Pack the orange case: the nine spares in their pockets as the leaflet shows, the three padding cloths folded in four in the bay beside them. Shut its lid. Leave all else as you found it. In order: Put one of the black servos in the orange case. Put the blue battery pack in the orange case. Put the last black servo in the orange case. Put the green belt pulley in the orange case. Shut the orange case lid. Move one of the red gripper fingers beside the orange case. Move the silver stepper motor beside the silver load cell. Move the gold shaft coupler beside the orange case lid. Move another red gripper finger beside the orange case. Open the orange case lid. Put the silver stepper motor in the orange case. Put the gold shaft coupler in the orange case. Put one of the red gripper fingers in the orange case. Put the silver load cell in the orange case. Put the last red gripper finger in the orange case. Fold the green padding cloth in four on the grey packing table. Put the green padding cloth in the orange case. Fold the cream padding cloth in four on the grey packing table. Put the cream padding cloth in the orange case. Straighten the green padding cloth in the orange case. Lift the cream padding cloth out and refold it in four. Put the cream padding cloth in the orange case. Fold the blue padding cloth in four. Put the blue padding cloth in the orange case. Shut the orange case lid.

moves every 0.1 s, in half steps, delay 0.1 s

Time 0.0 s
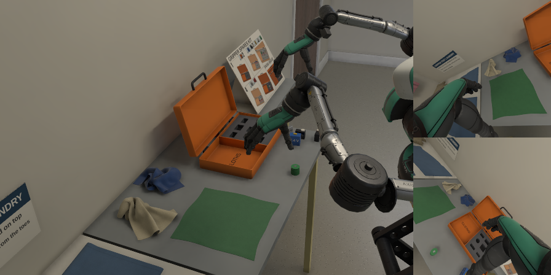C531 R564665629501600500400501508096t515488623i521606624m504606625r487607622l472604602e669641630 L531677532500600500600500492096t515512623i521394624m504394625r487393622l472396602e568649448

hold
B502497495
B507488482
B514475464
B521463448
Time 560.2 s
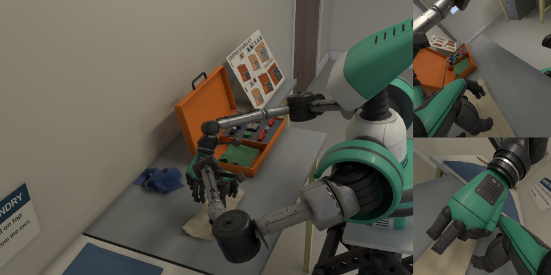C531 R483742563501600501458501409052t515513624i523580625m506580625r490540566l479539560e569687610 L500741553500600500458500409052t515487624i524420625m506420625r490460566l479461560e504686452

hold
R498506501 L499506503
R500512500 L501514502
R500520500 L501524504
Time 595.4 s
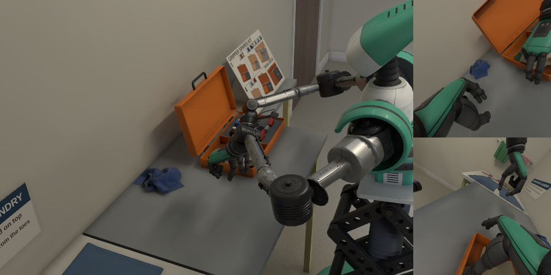C531 R524749612509598481458487410096t515489623i524605625m506605625r490540566l478539560e606694666 L498725565500600501581500442026t515473624i523432625m506433625r490460566l479461560e537674467

R498510501
R500514500
R500514500
R500510500
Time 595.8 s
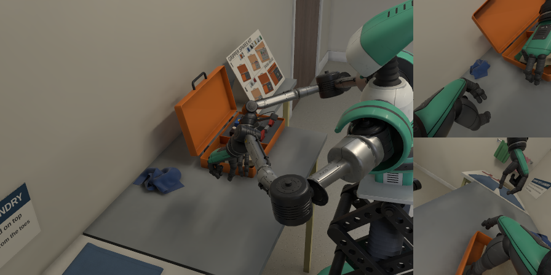C531 R524751612509598481458487410096t515489623i524605625m506605625r490540566l478539560e606695665 L498725565500600501581500442026t515473624i523432625m506433625r490460566l479461560e537674467

R500506500
hold
hold
hold
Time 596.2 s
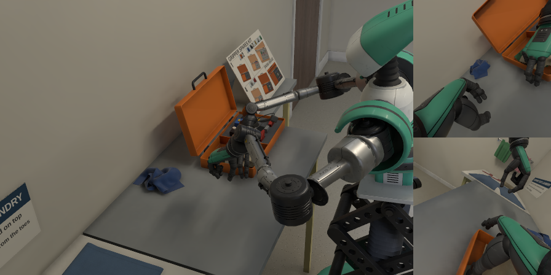C531 R524753612509598482458487410096t515489623i524605625m506605625r490540566l478539560e606695665 L498725565500600501581500442026t515473624i523432625m506433625r490460566l479461560e537674467

hold
R500500500
R500502500
hold
R500504500t501500500
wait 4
R498502494
R497502491
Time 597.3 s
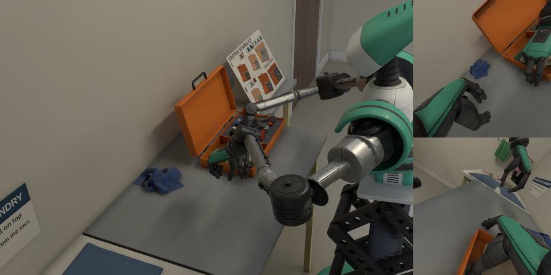C531 R523753612509598482458487410096t516488623i524605625m506605625r490540566l478539560e605696665 L498725565500600501581500442026t515473624i523432625m506433625r490460566l479461560e537674467

R496502489t500501500
R496502489t499502500
R494502489
R495500491t499504501
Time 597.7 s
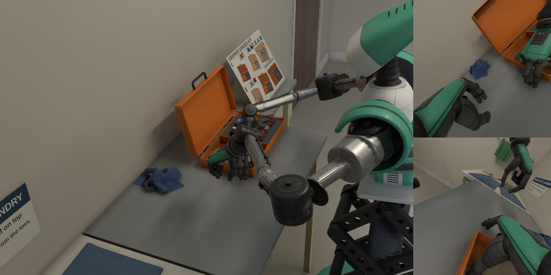C531 R522754610509598482458487410096t516487622i524605625m506605625r490540566l478539560e604696664 L498725565500600501581500442026t515473624i523432625m506433625r490460566l479461560e537674467

R495500491t499503501
R497502491t499501500
R496502489t499498499
R494502489t499498499
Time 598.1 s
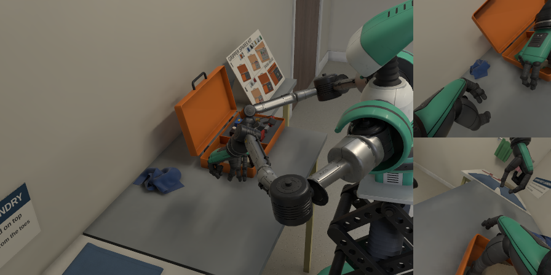C531 R522754609509598482458487410096t515487622i524605625m506605625r490540566l478539560e603696663 L498725565500600501581500442026t515473624i523432625m506433625r490460566l479461560e537674467

R494502489
R495500493
R499500496t500501500
hold
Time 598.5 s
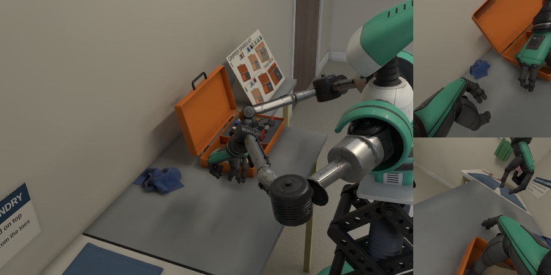C531 R521754607509598482458487410096t514484620i524605625m506605625r490540566l478539560e602696662 L498725565500600501581500442026t515473624i523432625m506433625r490460566l479461560e537674467

hold
R500496500 Lt500501500i500499500m500499500
R500492500
R500486500
R500480500t500503503
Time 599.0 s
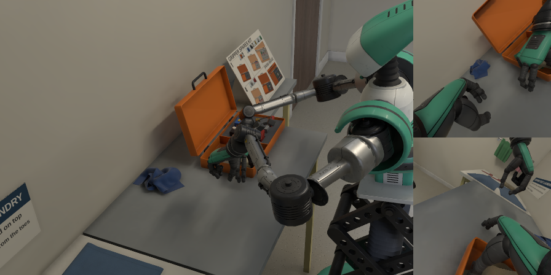C531 R521753607509598482458487410096t514485620i524605625m506605625r490540566l478539560e602696662 L498725565500600501581500442028t515474624i523432625m506432625r490460566l479461560e537674467

R499470503t501503503 L500500500500502500500
R501462504t501507503i500496501m500497500 L500500500500506500500t500504500i500497500m500497500
R504454505t500507502i500497501m500499500l501500499 L500500500498512501500t500505500i500496500m500496500
R507448508500502500500t500510503i500495502m500496501r500500498l501500498 L503498501498516501500t500503500i500498500m500497500
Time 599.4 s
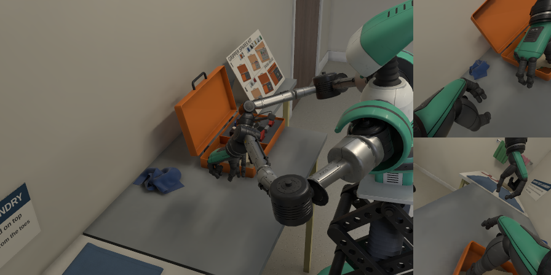C531 R521747607509598482458487410096t515491624i524602625m506604625r490540566l478539560e602694663 L498725565500600500580500440031t515476624i523430625m506431625r490460566l479461560e537674467

R516444516503506501500t500505500i500496500m500496500r500500499l501500500 L505498507500522500500t500507500i500494500m500493500
R525448523504510501500t500508500i500490500m500491500r500500501e533470535 L506500513501528502500t500508500i500491500m500491500
R536456532507518502500t500508499i500494499m500490499r500500501l500500501e549468542 L510502522503532501500t500508500i500492500
R545466537509524501500t500509499m500489500e563470546 L514502529503532501500
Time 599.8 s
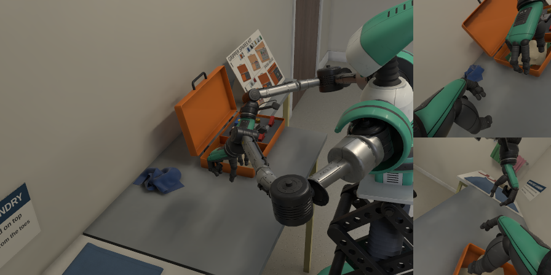C531 R524736611507598483454488412080t515500625i524593627m506597625r490540566l479539560e606690668 L499725567500600500568500427047t515484624i523422625m506422625r490460566l479461560e537673466

R554476545511530501500t500503500i500495499m500495500e575472546 L518502534502532499500
R557480548511532501500t500503500i500497500m500495500 L519502538503534501500
R557480550511534502500i500497500m500496500 L520500540503534501500
R559484547513534500500t500499500i500502500m500499500 L520502540503534501500
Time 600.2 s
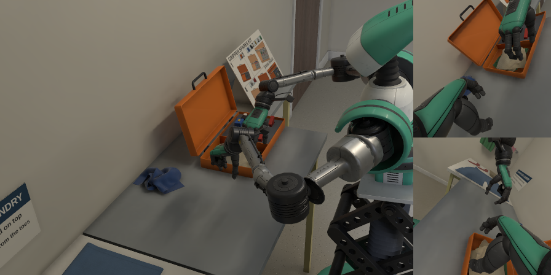C531 R534731620503599490436494423067t515506625i524589626m506588625r490540566l479539560e621684677 L502725574499600501550502413052t515487624i524420625m506420625r490460566l479461560e535674469

R558484546513534500500t500506500i500498500m500498500r500500499l500500499 L520502540503534501500
R556484546511534501500t500501500i500499500m500498500r499500500l500500499 L521504542503534501500
R553486543509534501500t500504500i500493500m500495500r499500500l500499500 L522504545503534501500
R550488542506532500500t500504500i500497500m500495500r500500501l500500501 L521506548502534499500e480504539
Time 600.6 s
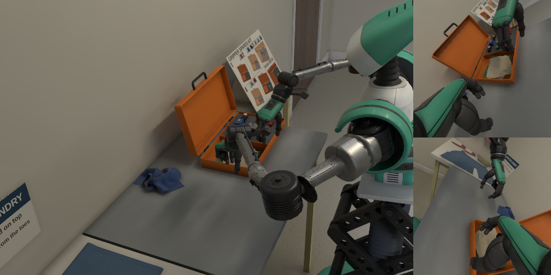C531 R546728630500600498420499441062t515509625i524588626m506585625r490540566l479539559e638678682 L506726582499600503528503404052t515487624i524420625m506420625r490460566l479461560e532676475

R549492538502532499500i500497500m500496500 L523508549504536499500
R547494539499532498500i500496500 L523508549504536499500
R547494537499532498500t500503500i500498500m500497500r500500499l500500499 L524508551504536501500
R544494536502532499500t500501500i500499500m500499500 L524508551503536501500
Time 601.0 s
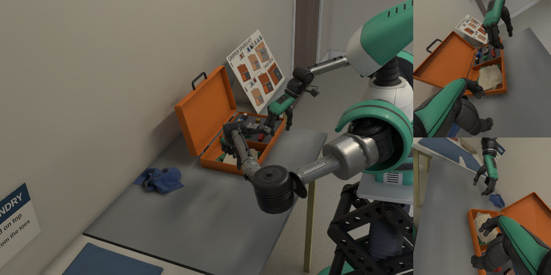C531 R556726638500600499408500460054t515513625i524582626m506581625r490540567l479539560e653672682 L511728592500600505503505400052t515487624i523420625m506420625r490460566l479461560e529678483

R541494532502530499500t500502500i500499500m500499500 L523508547503532501500
R534496526500524500500t500499500m500501500l501500500 L518506540502528499500
R526496519500518500500r500500501 L512506530502520499500
R517498513499512498500 L508504518502514499500
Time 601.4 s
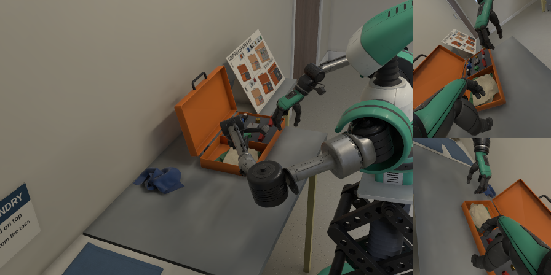C531 R564725644500600500402500479051t515514625i524581626m506580625r490540566l479539559e664667680 L515729602501600506481506402052t515487624i524420625m506420625r490460566l479461560e526681493

hold
hold
L500498500
hold
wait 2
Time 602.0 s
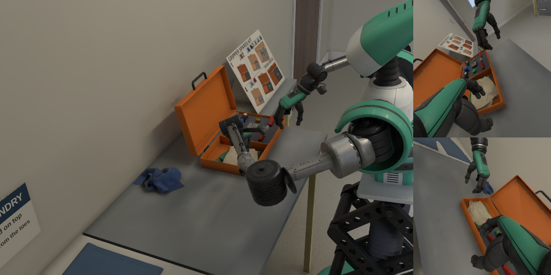C531 R565725645501600500402501483052t515513625i524581626m506580625r490540566l479539559e667665679 L516730603502600506477507403052t515487624i524420625m506420625r490460566l479461560e526682496

L503502508t500498500
L507506514502500499500t500499500i500501500m500501500
L514510527504502499500
L517514536504502501500e497506527
L521518550506502500500e496508537
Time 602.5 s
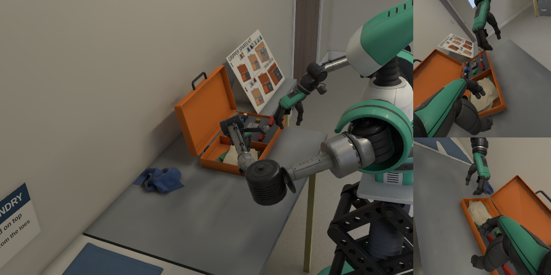C531 R565725645501600500402501483052t515513625i524581626m506580625r490540566l479539559e667665679 L517731606502600508477508403051t515486624i523420625m506420625r490460566l479461560e526683498

L523522555506500500500
L527524559508500497500
L528524556508500497500
L523528549
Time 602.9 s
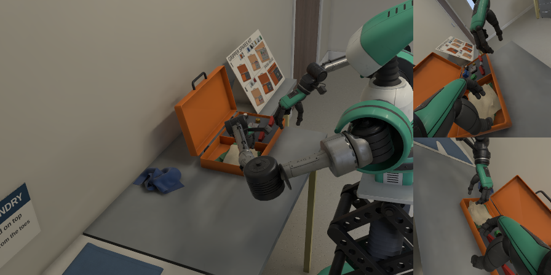C531 R565725645501600500402501482052t515513625i524581626m506580625r490540566l479539559e667665679 L522735617503599512476512404050t515486624i523421625m506420625r490460566l479461560e525685506

L521530542504500501500
L517534530504500501500
L512536521
L506534513
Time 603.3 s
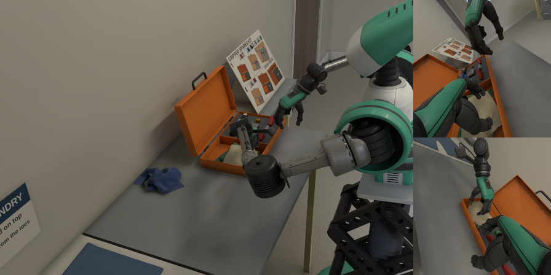C531 R565725645501600500402501482052t515513625i524581626m506580625r490540566l479539559e667665679 L527741626504599515476515404050t515486624i523421625m506420625r490460566l479461560e527690513

L505532507
L503528503
L503524501
L500520500
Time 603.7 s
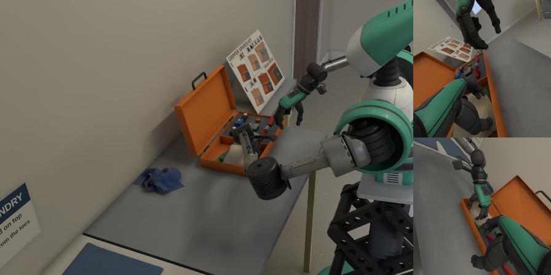C531 R565725645501600500402501482052t515513625i524581626m506580625r490540566l479539559e667665679 L528748628504599515476516404050t515486624i523421625m506420625r490460566l479461560e528693516

L500518500
L500512500e501500502
L500508500e499498503
L500502500e499498503
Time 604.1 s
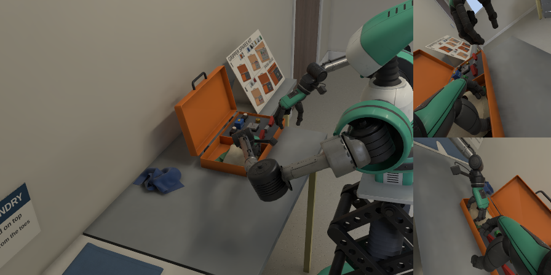C531 R565725645501600500402501482052t515513625i524581626m506580625r490540566l479539559e667665679 L528752628504599515476516404050t515486624i523421625m506420625r490460566l479461560e529695516

hold
hold
L500500500
L500502500
L500504500
L500504500
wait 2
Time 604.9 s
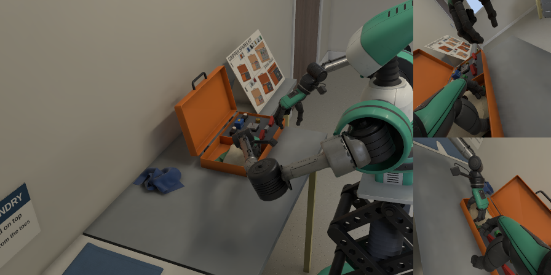C531 R565725645501600500402501482052t515513625i524581626m506580625r490540566l479539559e667665679 L528752628503599515476516404050t515486624i523421625m506420625r490460566l479461560e529694516

L500504500
hold
Lt501499501
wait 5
Lt500498500m500501500
L501506504t500492499i500504500m500504499r500500498l500500499
L502506506497500499500t501486498i500507500m500507499r500500497l500500497
L502504506500500500500t501483497i500509499m500508498
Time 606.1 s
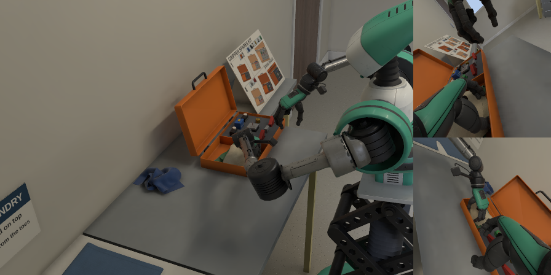C531 R565725645501600500402501482052t515513625i524581626m506580625r490540566l479539559e667665679 L528752628503599515476515404044t515481624i523423625m506423625r490460566l479461559e529694517

L502502506502500499500t501486497i499508499m500508499r500500497
L502502506506500498500t500490498i499507499m500508499r500500497l500500497
L502502506506500498500t500493498i500506499m500507499
L501502504506500498500t500495499i500505499m500505499r500500497
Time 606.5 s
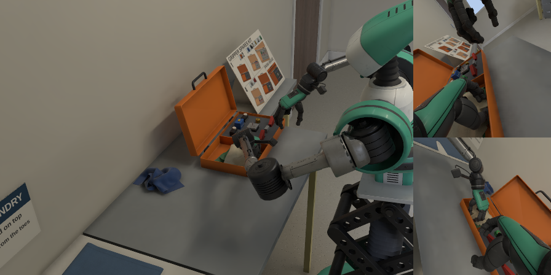C531 R565725645501600500402501482052t515513625i524581626m506580625r490540566l479539559e667665679 L528753630504599516476517404018t516465621i523432624m506432623r490460562l479461556e529695518

L501504504504500499500t500495499i500505499m500505499r500500497l501499498
L501504504506500498500i500503500l501499498
L502504506506500500500t500497500i500503500m500504500r500499497l500499498
L501504504508500499500t500497500i500503500m500504500l500499498
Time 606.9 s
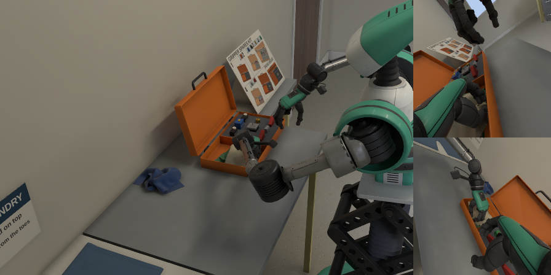C531 R565725645501600500402501483052t515513625i524581626m506580625r490540566l479539559e667665679 L529754631505598520476521405008t516460621i523438623m506437622r491460559l479460553e530697517

L501504504508500497500t500497500i500503500
L501506504509500497500t500496499i500503500m500503500r499499499l500499499
L501504504508500497500t500496499i500503500m500503500
L501504504t500495499m500504500r499498499
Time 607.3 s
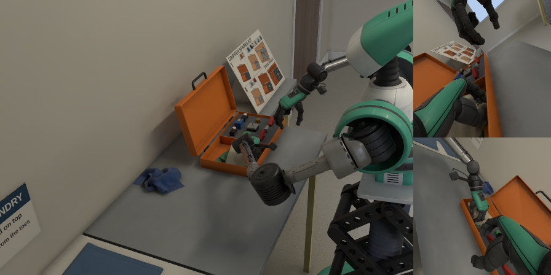C531 R565725645501600500402501482052t515513625i524581626m506580625r490540566l479539559e667665679 L529754632507596526477527407003t516458621i523441624m506440622r490459557l479459551e531699517

L502502506i500503500
L503502508t500495499m499504500
L503504508t500494498i499503499m499504499
L502502506i499503499m500505499
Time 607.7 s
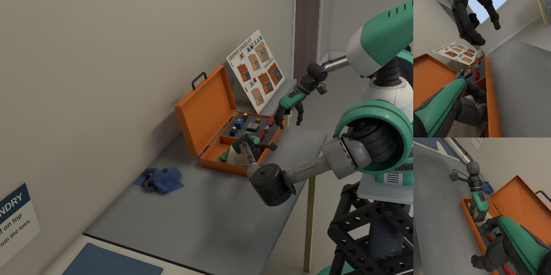C531 R565725645501600500402501482052t515513625i524581626m506580625r490540566l479539559e667665679 L529754633507596527477528407001t516458622i523443624m506441623r490457556l478458551e532700517

L502502506i499503499
Lt501493498m500504499
Li500503499
hold
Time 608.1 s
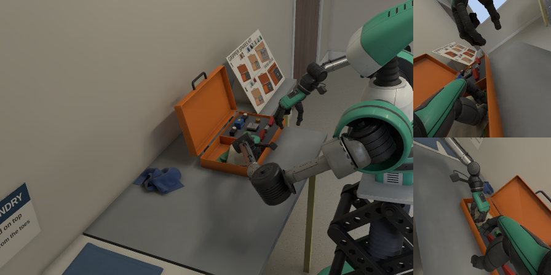C531 R565725645501600500402501482052t515513625i524581626m506580625r490540566l479539559e667665679 L529754634507596527477528407000t516458622i523443624m506442623r490457556l478458551e532700518

Li500504499m500504499
Lm500505499
Lt501492497
hold
Li499504499
L500500500
L500496500
L500492500m500505498
L500488500t500491497
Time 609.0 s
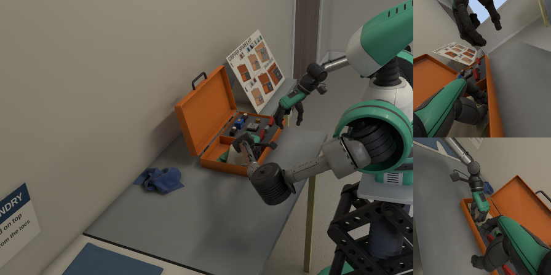C531 R565725645501600500402501482052t515513625i524581626m506580625r490540566l479539559e667665679 L529753634507596527477528407000t516458622i523444624m506443624r490457556l478458551e532699518

L499484503
L499480503
L497476503498500501500
L495472504496498501500i500504498m499505498
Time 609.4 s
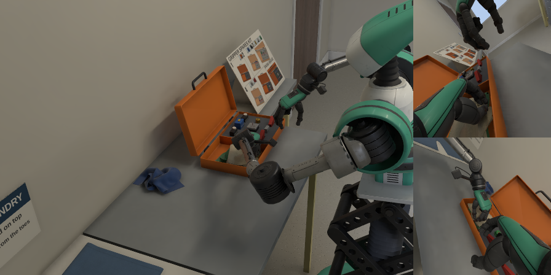C531 R565725645501600500402501482052t515513625i524581626m506580625r490540566l479539559e667665679 L529750634507596526477527407000t516458622i523444624m507443624r490457556l478458551e531698518

L493470505494498502500
L491468505492496503500
L490464508491496503500
L490462508490496501500i499502500
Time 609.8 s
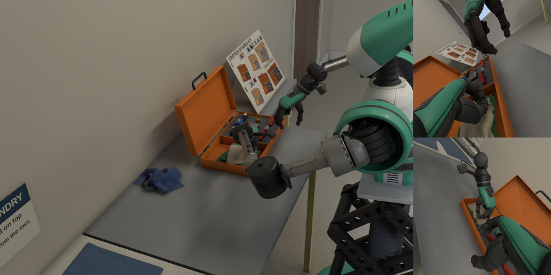C531 R565725645501600500402501483052t515513625i524581626m506580625r490540566l479539559e667665679 L527744635505597522478523405000t516457622i523447623m506443624r490457556l478458551e529694519

L490462508490496501500
L490464508490496501500
L494470506492496503500t500492497m500505498
L495478504494498502500
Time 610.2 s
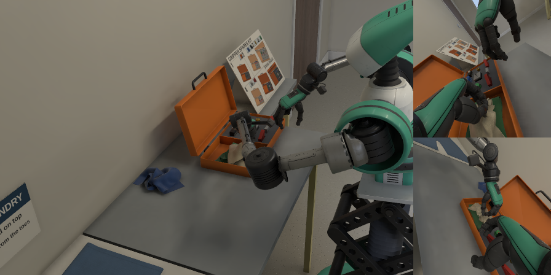C531 R565725645501600500402501483052t515513625i524581626m506580625r490540566l479539559e667665679 L525736636504599516481516403000t516456622i522448623m506443624r490457556l478458551e528689522

L496484501496498501500
Lm500506498
hold
hold
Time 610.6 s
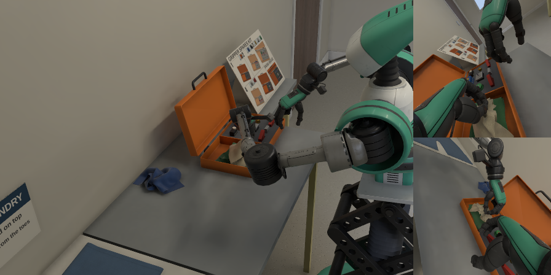C531 R565725645501600500402501482052t515513625i524581626m506580625r490540566l479539559e667665679 L524734637503599514482514403000t517456622i522447623m506443624r490457556l478458551e527687524

Lt500492497i500502499
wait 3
L498494501e496490501
L496488499
L491478499498498501500
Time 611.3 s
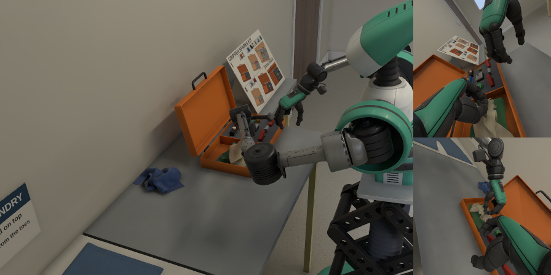C531 R565725645501600500402501483052t515513625i524581626m506580625r490540566l479539559e667665679 L524733637503599514482514403000t517457622i523447623m506444624r490457556l478458551e527686524

L490472497498496501500
L488462496496494501500
L485458494496494499500
L483454495496494499500
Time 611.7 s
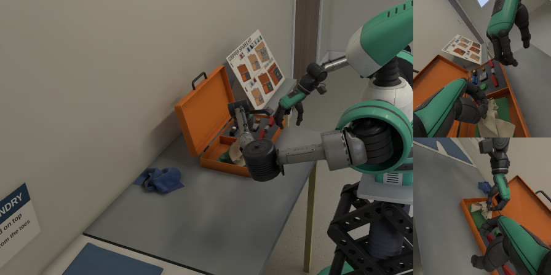C531 R565725645501600500402501482052t515513625i524581626m506580625r490540566l479539559e667665679 L522727636502599512485512402000t517457622i523447623m506444624r490457556l478458551e526683524

L483454495496494501500
L483454495496494501500
L485454494498494501500
L489452493498492501500
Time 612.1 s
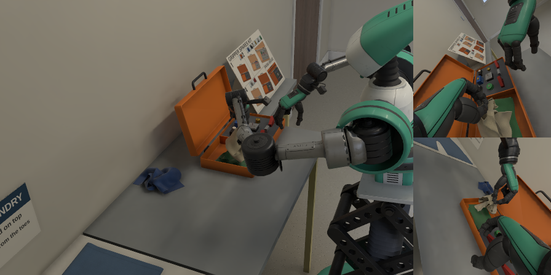C531 R565725645501600500402501483052t515513625i524581626m506580625r490540566l479539559e667665679 L518718635501600510489510401000t517457622i523447623m506444624r490457556l478458551e525678524

L490448491498488501500e494466494
L492444490498486501500
L494442487500486500500
L494442487500484500500
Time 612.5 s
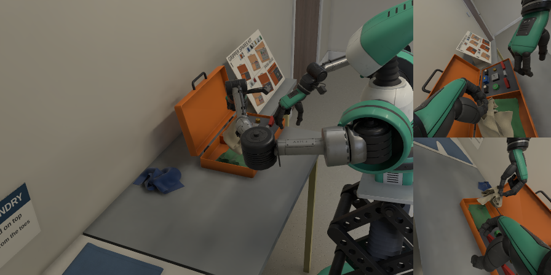C531 R565725645501600500402501482052t515513625i524581626m506580625r490540566l479539559e667665679 L517708633500600509497509400000t517457622i523447623m506444624r490457556l478458551e524672522

L494442487500484500500
L496442489500484500500
L496444489498486501500
L496448489498486501500
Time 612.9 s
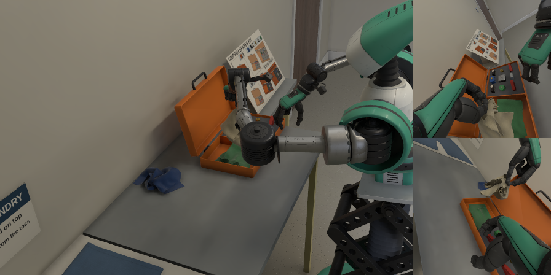C531 R565725645501600499402501482052t515513625i524581626m506580625r490540566l479539559e667665679 L515696631499600509508509401000t517457622i523447623m506444624r490457556l478458551e523667520

L497454491500488500500e499470492
L497468492500490500500
L498478494
hold
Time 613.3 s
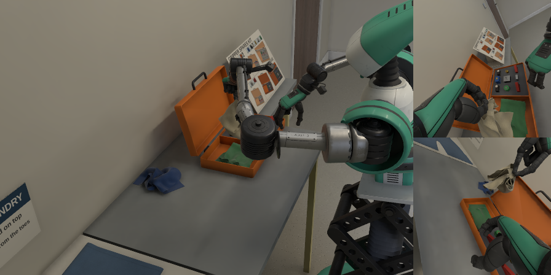C531 R565725645501600500402501482052t515513625i524581626m506580625r490540566l479539559e667665679 L515688629498600509516509402000t517457622i523447623m506444624r490457556l478458551e523661519

L500496500
hold
hold
hold
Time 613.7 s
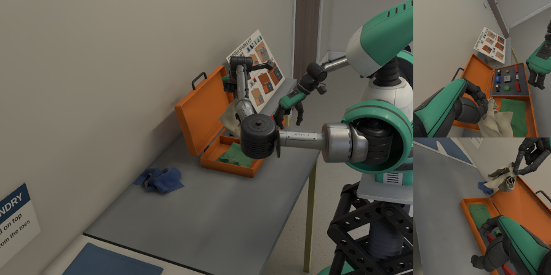C531 R565725645501600500402501482052t515513625i524581626m506580625r490540566l479539559e667665679 L515687629498600509516509402000t517457622i523447623m506444624r490457556l478458551e523660519

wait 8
B499502500
B497508500
B494517500
L500496494502498499500 B491528500
L499496490 B488537500
